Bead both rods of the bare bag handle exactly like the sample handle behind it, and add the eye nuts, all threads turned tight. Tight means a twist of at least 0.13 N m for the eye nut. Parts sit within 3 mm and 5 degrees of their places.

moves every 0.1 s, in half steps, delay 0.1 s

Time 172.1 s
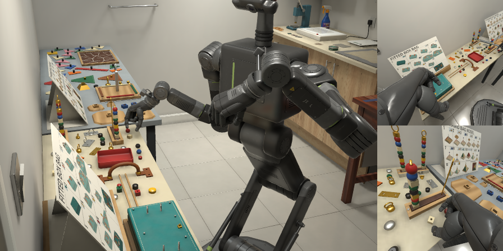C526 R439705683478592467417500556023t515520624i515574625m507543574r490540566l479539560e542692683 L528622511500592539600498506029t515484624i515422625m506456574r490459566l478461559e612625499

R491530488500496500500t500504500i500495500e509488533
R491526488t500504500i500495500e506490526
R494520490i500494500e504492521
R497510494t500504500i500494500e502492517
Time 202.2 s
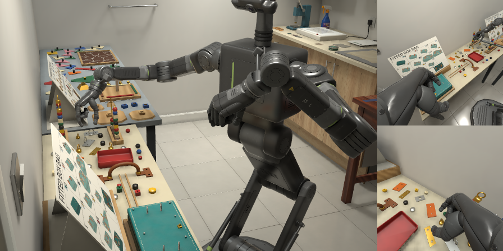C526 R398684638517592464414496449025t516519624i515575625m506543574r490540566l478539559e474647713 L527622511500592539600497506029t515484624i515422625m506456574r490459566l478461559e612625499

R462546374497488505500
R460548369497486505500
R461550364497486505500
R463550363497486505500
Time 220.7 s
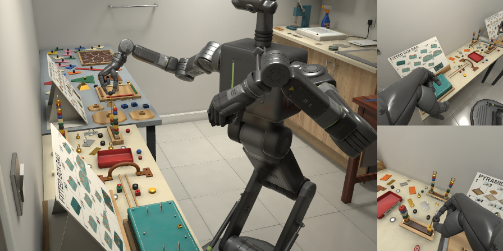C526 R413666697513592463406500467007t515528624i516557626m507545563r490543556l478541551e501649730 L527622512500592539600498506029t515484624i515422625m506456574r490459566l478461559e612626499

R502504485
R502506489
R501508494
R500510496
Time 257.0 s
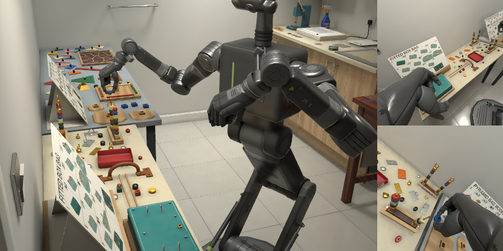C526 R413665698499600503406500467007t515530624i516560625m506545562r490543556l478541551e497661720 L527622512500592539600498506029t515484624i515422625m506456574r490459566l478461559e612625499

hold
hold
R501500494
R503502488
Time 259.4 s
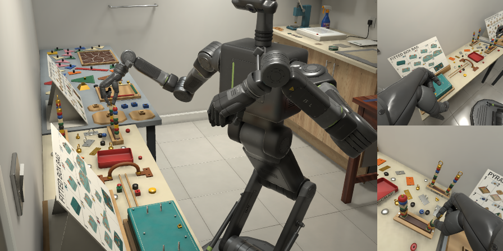C526 R414678695508597477406500466000t515534624i516554625m506543574r490540565l479539559e500668715 L527622511500592539600498506029t515484624i515422625m506456574r490459566l478461559e612625499

Rt501510497i502491497
R501496498m500500497r500500497
Rm500500497r500500497l501501498
R501496498t500506498i500494497m500500497l501501498
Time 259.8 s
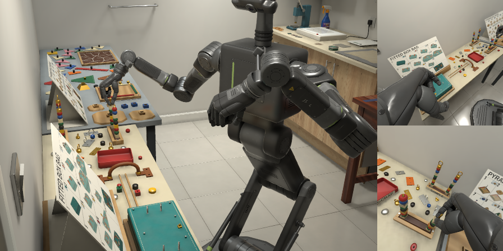C526 R414678695508597477406500466000t515538623i517553625m506543570r490540562l479539556e500668715 L527622511500592539600498506029t515484624i515422625m506456574r490459566l478461559e612625499

Rt500503499i500496498m500500497r500500497l501501498
Rm500500497r500501498l500500498
hold
Rt500502500i500498500m500500499
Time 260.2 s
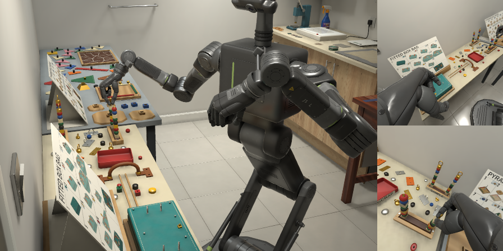C526 R414678694508597477406500466000t515538624i517553624m507544567r490540559l479540554e500668715 L527622511500592539600498506029t515484624i515422625m506456574r490459566l478461559e612625499

Rt500501500i499500500m500500502r500499501l500500501
Rt500499500i500501500m500500502
Ri500502499
Rt500498500i500502500
Rt500497500i499503500
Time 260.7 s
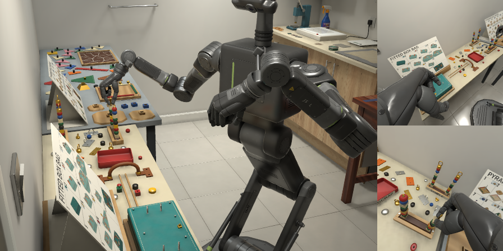C526 R414678695508597477406500466000t515536624i517555624m507544568r491540560l479540554e500668715 L527622511500592539600498506029t515484624i515422625m506456574r490459566l478461559e612625499

Rt500491500i499510501m500500502r500500502l500500502
Rt500491500i499511500
Ri499510500m500501503r500500502l500500503
Ri499505500m500500502r500500502
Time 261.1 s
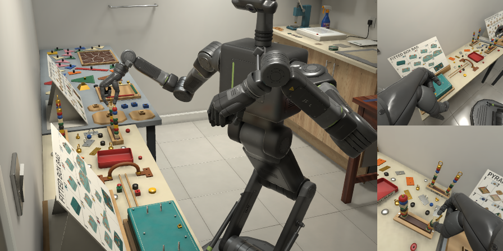C526 R414678695508597477406500466011t515528624i516564625m507544570r491540561l478540556e500668715 L527622511500592539600498506029t515484624i515422625m506456574r490459566l478461559e612625499

Rm500500502r500500502
Ri500501501m499500502r500500502l500500501
Rm499500502r500500502l500500501
Rm500500502
Rm500500502r500501502l501499502
hold
Rl500499501
R501494498t500497501i500502500
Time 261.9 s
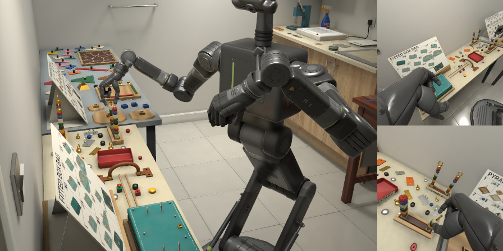C526 R414678695508597477406500466015t515526624i515569626m506544574r491540566l479539560e500668715 L527622511500592539600498506029t515484624i515422625m506456574r490459566l478461559e612625499

R501478498t500491501i500508500
R500458496
R501432487500502500500t500494500
R500422472503504499500
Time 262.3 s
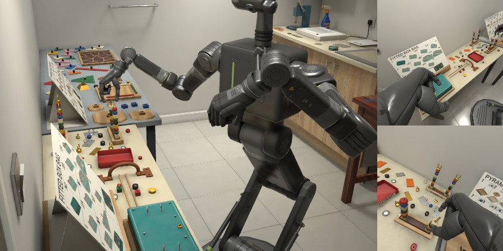C526 R414673694508597477406500466027t515518625i515576626m506544574r491541566l478539560e499667716 L527622512500592539600498506029t515484624i515422625m506456574r490459566l478461559e612625499

R494456443509508501500i500501500
R483508421515514502500
R465562429517516503500
R446590453518518506500
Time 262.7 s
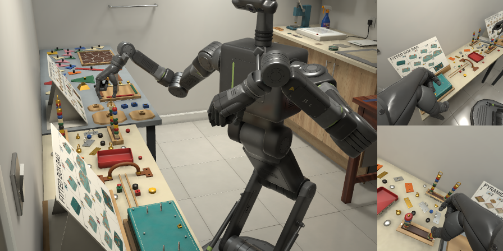C526 R411670682505599485403501475029t515516625i515577626m506544574r491541566l478539560e493664716 L528622511500592539600498506029t515484624i515422625m506456574r490459566l478461559e612625499

R436608475518518506500
R433610484519518504500
R437604489519518504500
R442596492516516505500
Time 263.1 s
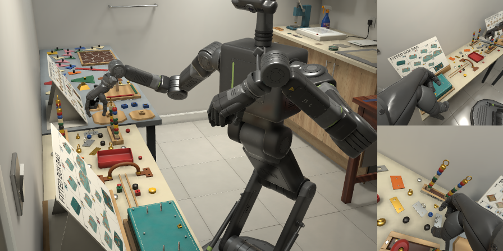C526 R399688679502600495401502485029t515516625i515577626m506544574r491541566l478539560e491666713 L527622511500592539600498506029t515484624i515422625m506456574r490459566l478461559e612625499

R456574493513512505500
R468554495510508503500
R483528497
R496510500502502501500
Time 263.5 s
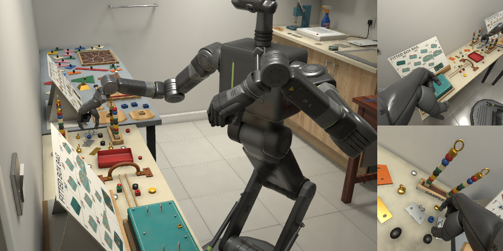C526 R391702677500600503400501493029t515516625i515577626m506544574r491541566l478539560e486668707 L527622511500592539600498506029t515484624i515422625m506456574r490459566l478461559e612625499

hold
hold
hold
hold
R500510500t501504500i500496500
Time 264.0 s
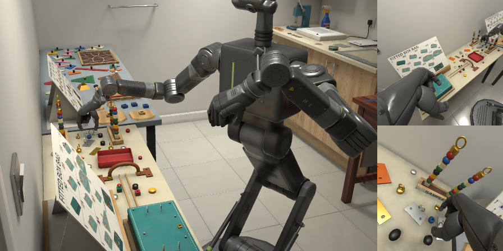C526 R391703678500600504400500493029t515516625i515577626m506544574r491541566l478539560e487668707 L527622511500592539600498506029t515484624i515422625m506456574r490459566l478461559e612625499

R500522500t501506500i500494500
R501532498t500506500
R501532498t500505500i500494500
R503528499t500505500i500494500
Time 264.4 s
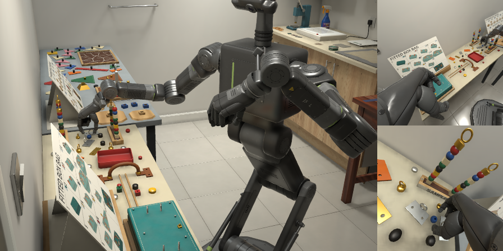C526 R391708678500600504400500493020t515523625i516571626m506544574r491541566l478539560e487669706 L527622511500592539600498506029t515484624i515422625m506456574r490459566l478461559e612625499

R503518499t500505500i500494500
R501510498t500505500i500493500
R501504498t500506500i500493500
R500502500t500506500i500493500
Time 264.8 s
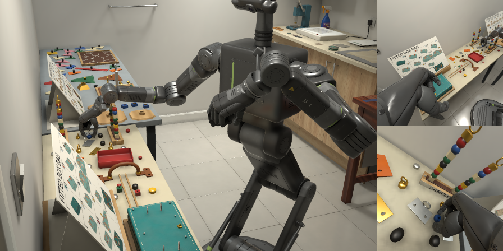C526 R391711677500600504400500493011t515528625i516564626m506544574r491541566l478539560e488670705 L527622511500592539600498506029t515484624i515422625m506456574r490459566l478461559e612625499

Rt500505500
Rt500506498i501493498m500500499l501500499
R503498499t501511496i502488495m500500497r499500497l501500497
Rt502515495i503484494
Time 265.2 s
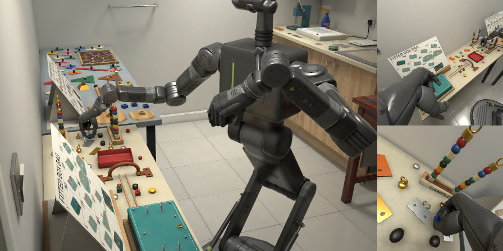C526 R391711678500600504400500493007t515530625i516560626m506544573r490541565l479539559e488670705 L527622511500592539600498506029t515484624i515422625m506456574r490459566l478461559e612625499

R501492498t502516495m500500497r500500497l501500497
R502474501m500500497r500500497l501500497
R502450504t502512497i501490497m500500497
R508432509t502507498i500494498m500500497r500500497l500500498
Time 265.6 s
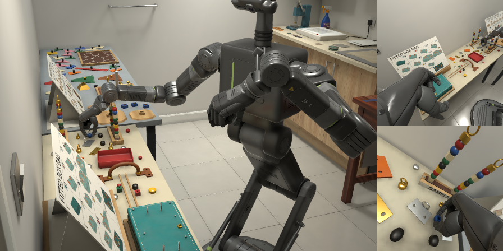C526 R391707678500600504400500493006t515530624i517560626m506544569r490540561l479539555e488669706 L527622511500592539600498506029t515484624i515422625m506456574r490459566l478461559e612625499

R515420513500498500500m500500497r500500497l500501498
R526404522500490500500m500500497r500501498
R534386529500482500500m500500497
R544374537500478500500t501509498i501491498r500501499l500501499
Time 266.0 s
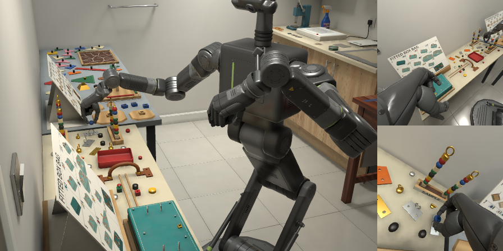C526 R394692681499600504401500489007t515530624i516560626m506544566r490541559l479540553e488666710 L527622511500592539600498506029t515484624i515422625m506456574r490459566l478461559e612625499

R551372543500478500500t501511497i501490497m500501498r500501498
R562384552500476500500t502512497i502488496l500501499
R570406559501478498500t502514497i502487496m500501498l500501499
R565448556499482497500t502515496i502486495m500500499r499501499l500501499
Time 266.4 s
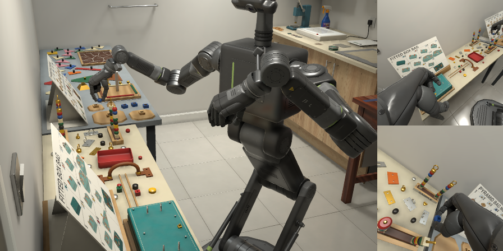C526 R406667692498600504404499472007t515530624i516560626m506545564r490542557l478541552e492660718 L527622511500592539600498506029t515484624i515422625m506456574r490459566l478461559e612625499

R552480546499488497500t502516495i502486495
R531500527
R513500510501496498500t502513496i502488496r500501499
Rt501508498i501492498
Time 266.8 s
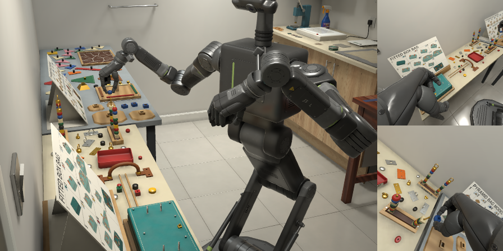C526 R413665698499600503406500467007t515531624i516560626m506545563r490542557l478542551e497662719 L528622512500592539600498506029t515484624i515422625m506456574r490459566l478461559e612625499

Rt501507498i501493498
Rm500499501r500500501l500499501
R500500496
R503500490m500500501r500499501
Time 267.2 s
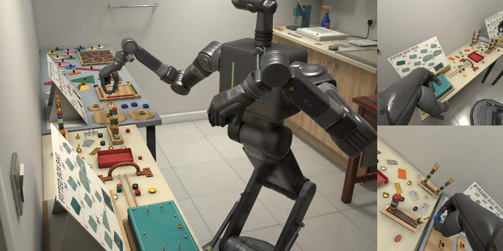C526 R413665698499600503406500466007t515530624i515560626m506545564r490543557l478541552e497662720 L527622511500592539600498506029t515484624i515422625m506456574r490459566l478461559e612625499

R505500484501500503500
R505500480
R504502481
R504502486
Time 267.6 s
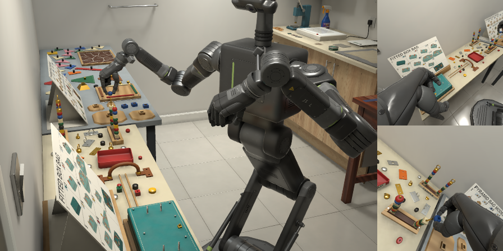C526 R414665695498600504406499466007t515530624i515560626m506545564r490542557l478541552e497662719 L527622511500592539600498506029t515484624i515422625m506456574r490459566l478461559e612625499

R502506492
R502508497
R501512498
R501514498
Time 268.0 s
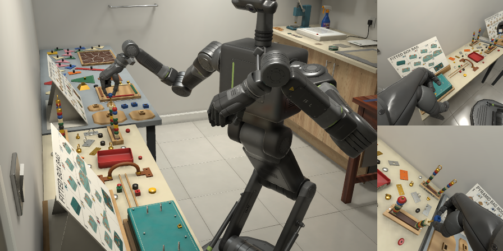C526 R414667694498600503406499466007t515530624i515560626m506545564r490542557l478541552e498663719 L527622511500592539600498506029t515484624i515422625m506456574r490459566l478461559e612625499

R501520498497500501500
R500526500492500498500
R499528502481500493500
R499528506468500488500
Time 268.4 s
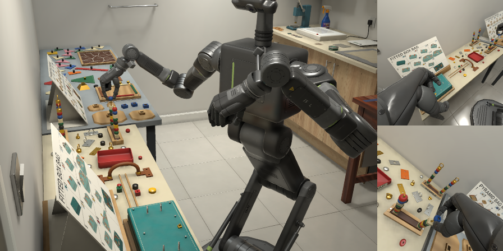C526 R414672694499600500406499466007t515530624i515560626m506545564r490542557l478541552e500665718 L527622511500592539600498506029t515484624i515422625m506456574r490459566l478461559e612625499

R499524506461500487500
R497520505465500489500
R499512502477500491500
R500504500489500496500
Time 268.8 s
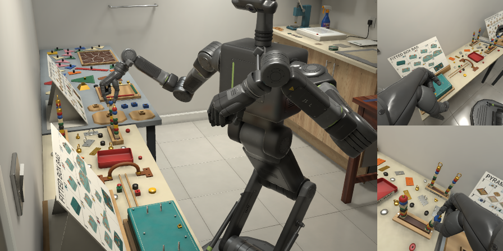C526 R414676695507597476406499466007t515530624i515560626m506545564r490542557l478541552e500668715 L527622512500592539600498506029t515484624i515422625m506456574r490459566l478461559e612625499

hold
hold
R501500498t501506499i501494498m500500501
Rt500502500i500498500m500500501
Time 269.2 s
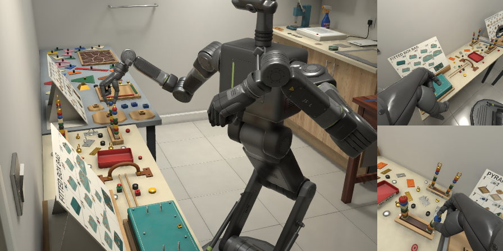C526 R414677695508596474406499466007t515530624i515560626m506545564r490542557l478541552e499669714 L527622511500592539600498506029t515484624i515422625m506456574r490459566l478461559e612625499

R501502498t500499500i500501500m500500499
Rt500499500i500501500m500500499
R501502498t500498500i500502500
R501498498t500498500i499503500
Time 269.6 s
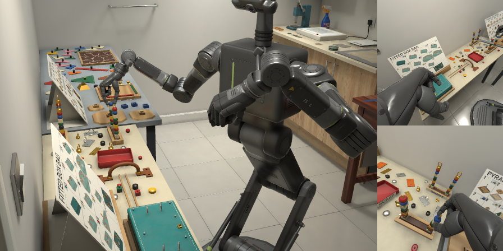C526 R414677695508596474406499466010t515528625i515562626m506545564r490542557l478541552e499669714 L527622511500592539600498506029t515484624i515422625m506456574r490459566l478461559e612625499

R501480498t500495500i499507500m500500502r500500501l500500501
R500458500t500490500i499512500m500499505r500500502
R505430507500502500500t500489500i500513500m500500505r500498506l501497503
R512420519500506500500t500493500m500501504l501498504
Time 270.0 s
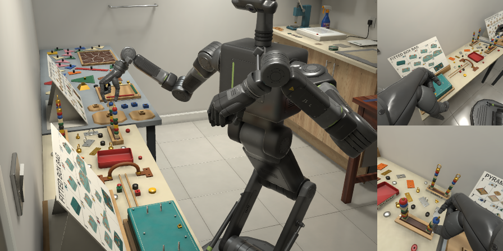C526 R414671695508596474406499467024t515519625i515574626m507544568r490541560l478540554e497667716 L527622511500592539600498506029t515484624i515422625m506456574r490459566l478461559e612625499

R531446546497524501500i500504499m500500505r500500504
R549498563494540499500m500499505r500500502
R559558550491552499500r500500502l501500502
R556594519491554499500r500500502
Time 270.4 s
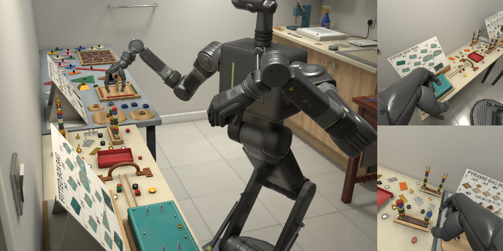C526 R421666704503595470401498485029t515516625i515578625m507544573r490541564l478539557e501667717 L527622511500592539600498506029t515484624i515422625m506456574r490459566l478461559e612625499

R551616492491554499500r500500502
R544616479491552499500l500500501
R538612474492550498500l500500501
R534600473494546499500
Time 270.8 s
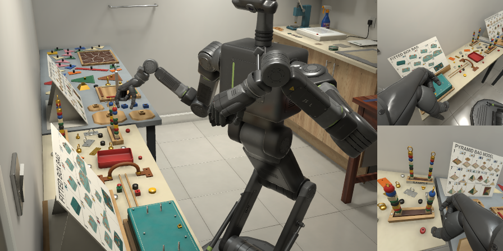C526 R431691703490593465403499526029t515516625i515578625m506544574r490540566l479539559e525686700 L528622511500592539600498506029t515484624i515422625m506456574r490459566l478461559e612625499

R526580478496536500500
R518556485496524500500
R507528492498512499500
R502510497
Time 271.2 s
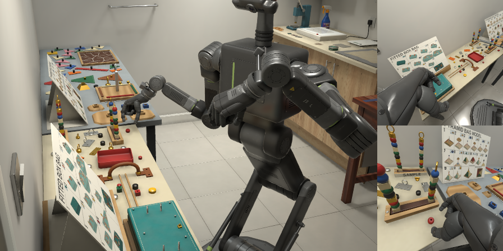C526 R435703699483592464410500543029t515516625i515578625m506544574r490540566l479539559e533691689 L528622511500592539600498506029t515484624i515422625m506456574r490459566l478461559e612625499

hold
R500500500500500500500
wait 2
R497508494t500505500i500495500
R494520490
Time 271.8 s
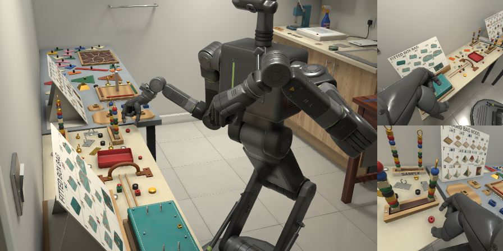C526 R435704699483592465410500544029t515516625i515578625m506544574r490540566l479539559e534692687 L528622511500592539600498506029t515484624i515422625m506456574r490459566l478461559e612625499

R493530484t500506500i500495500
R493530484t500505500i500495500
R492524486t500505500i500495500
R494518490t500505500i500495500
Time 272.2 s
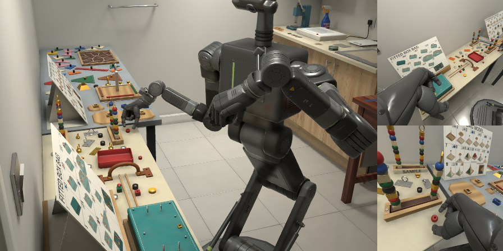C526 R434709697483592465410500544020t515522625i515572625m507544574r490540566l479539559e534692685 L528622511500592539600498506029t515484624i515422625m506456574r490459566l478461559e612625499

R497512494t500505500i500495500
Rt500505500i500495500
R498502499t500505500i500495500
Rt500505500i500495500
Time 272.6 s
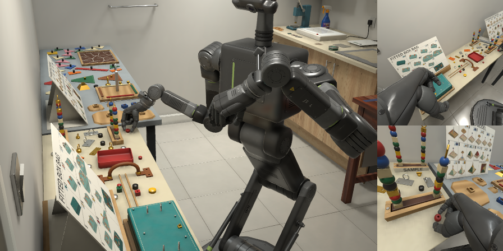C526 R433711696483592465410500544011t515528625i515566625m507544574r490540566l479539559e535693683 L528622511500592539600498506029t515484624i515422625m506456574r490459566l478461559e612625499

Rt500505500i501495500
R498498499t500503499i500497499
R498496499t501508497i501492497m500500498r500500498l500501499
R500494500t501513495i502488495m500500497r500500497l501500497
